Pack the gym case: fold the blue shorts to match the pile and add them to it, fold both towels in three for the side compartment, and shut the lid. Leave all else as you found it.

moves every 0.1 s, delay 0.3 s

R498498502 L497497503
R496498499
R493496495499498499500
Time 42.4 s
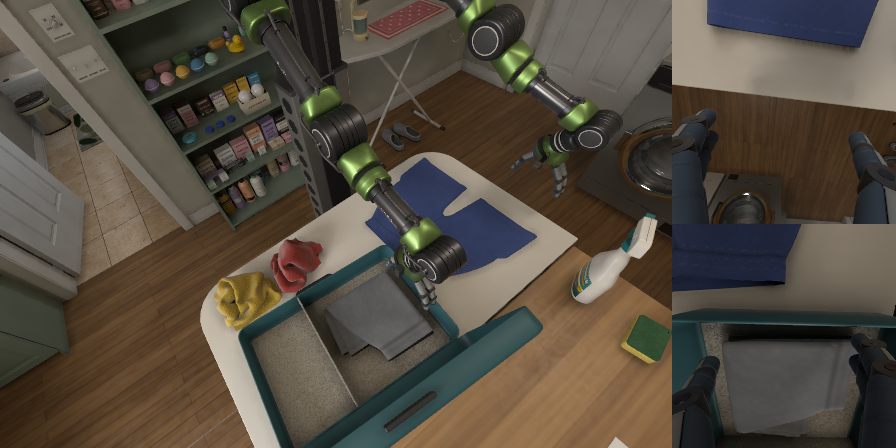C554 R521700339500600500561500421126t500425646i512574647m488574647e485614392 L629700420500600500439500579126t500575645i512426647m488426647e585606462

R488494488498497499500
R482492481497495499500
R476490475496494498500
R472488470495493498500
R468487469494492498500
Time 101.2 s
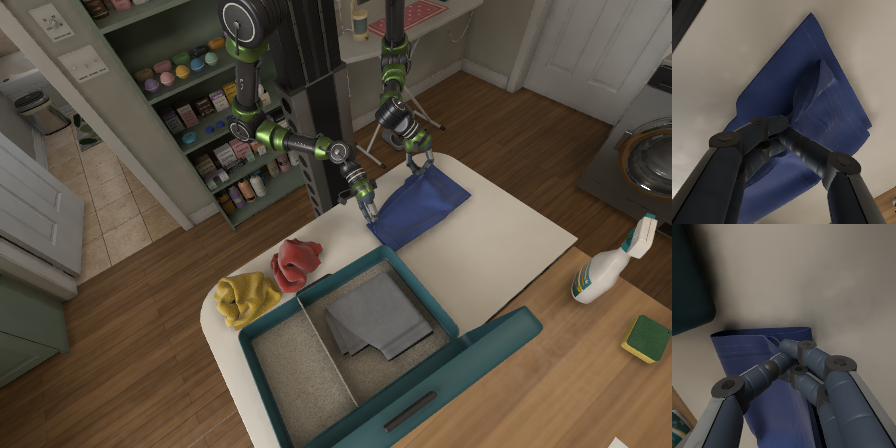C554 R502714404522593470458537583000t500502643i512504647m488494643e404656471 L546709450514597481596482478000t500503645i512495646m488497647e534661549

R499501501 L499501502
R498502502 L498503503499500499500
R497503503 L496506506
R496503504499500499500 L495508507498500499500
R495504505 L493510509498499499500
R495505505499500499500 L492511511498499498500
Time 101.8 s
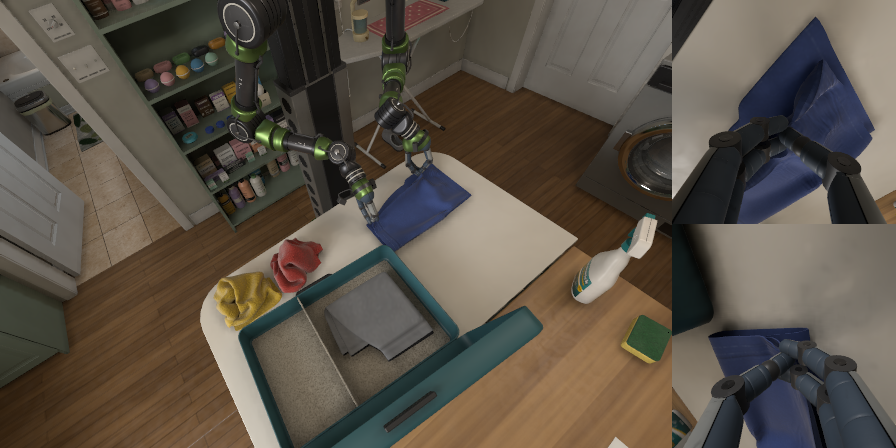C554 R501715405523593471458537583000t500502643i512504647m488494643e403656471 L545710451515597481596481478000t500503645i512495646m488497647e535661550

R495506506499500499500 L491511512498499498500
R495506506 L491511512498500498500
R495505506498499499500 L492510511498500498500
R495504506 L493509510498500499500
R496503505 L494507507498500499500
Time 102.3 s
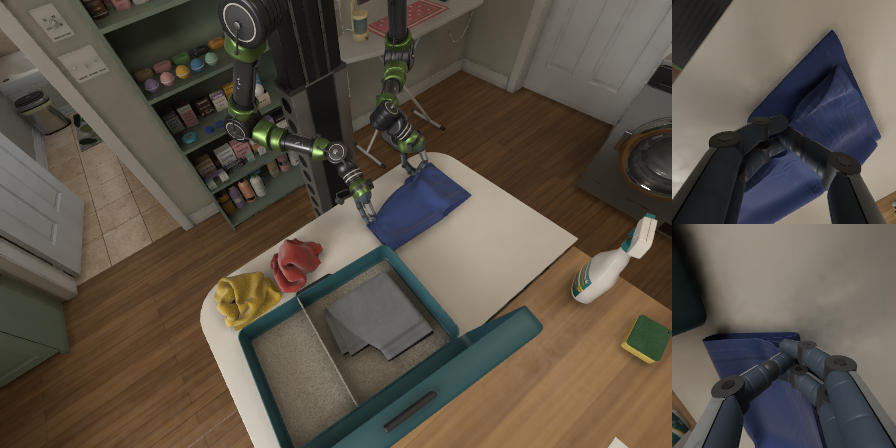C554 R499717407524592469459538583000t500502643i512504647m488494643e400655470 L543715455517596478595478479000t500503645i512495646m488497647e539659554

R497502504 L495505506
hold
hold
R500500500
hold
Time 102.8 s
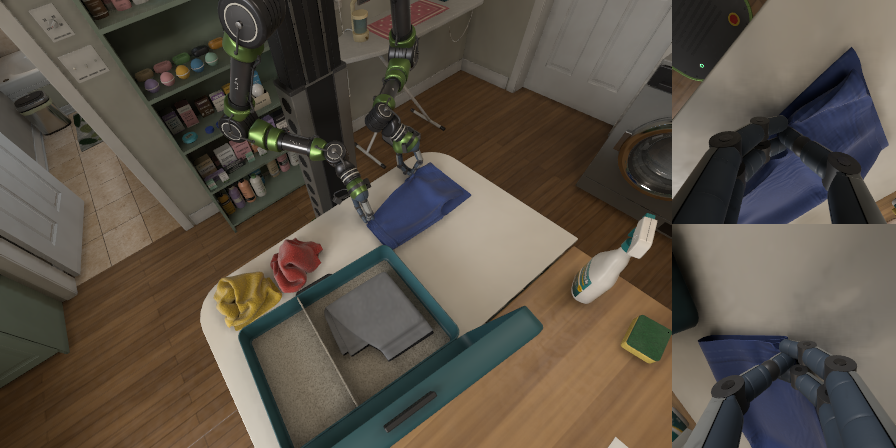C554 R498718409525592468459540582000t500502643i512504647m488494643e398654469 L540718458519595476595476479000t500503645i512495646m488497647e543658555

hold
hold
hold
R500500500 L500500500
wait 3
Rt500521485i500478487m500488492 Lt500474482i500521488m500521487
Rt500500496i500497495m500507499 Lt500495494i500502496m500502495
Rt500478502i500517499m500525503 Lt500518500i500483500m500483499
Rt500472503i500518500m500530503 Lt500523501i500480500m500476500
Rt500465504i500526501 Lt500528502i500475501m500474501
Rt500475503i500518501m500521503 Lt500516501i500486501m500484501
Rt500491501i500509501 Lt500506500i500494500m500494500
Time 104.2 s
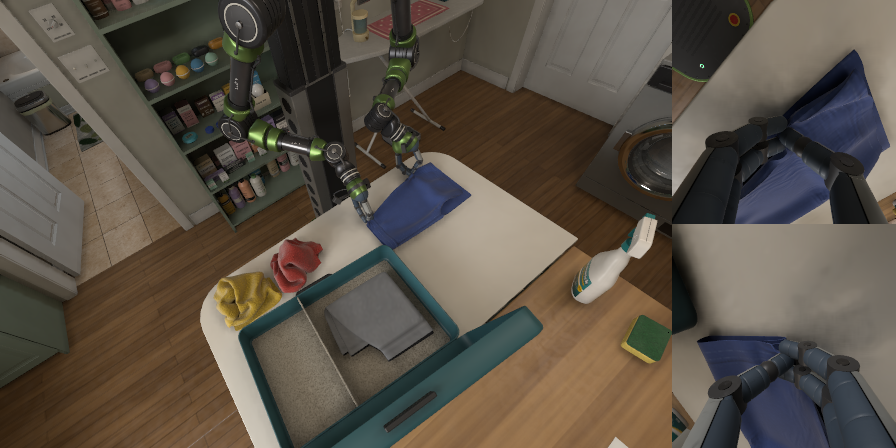C554 R498719409525592468459540582000t500498641i512509645m488500641e398654469 L540718458519595476595476479003t500510643i512489645m488490645e543658555

Rt500500501i500502500
Rt500503500 Lm500501500
hold
R501498500500501500500 L500498500
R501495500501501501500t500501500 L501495500501501501500
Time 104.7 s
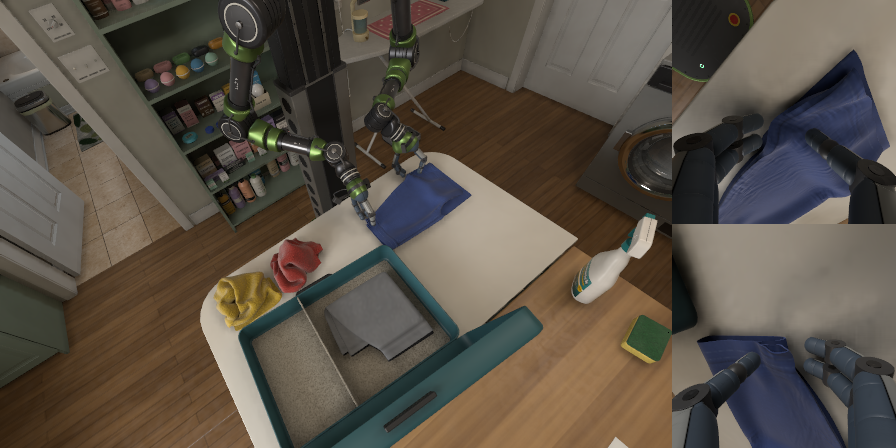C554 R498719409525592468459540582041t500470646i512528646m488528646e398654469 L540718458519595476595476480041t500530645i512472646m488471646e543658555

R502489501503502502500 L502490500503502502500
R503485501505502503500 L504485500505504503500
R504479501506503503500 L504480500506505504500
R504476501507503504500 L505476500507505504500
R504474501507503505500 L505474500507506505500
R504473502508503505500 L506473500508506505500
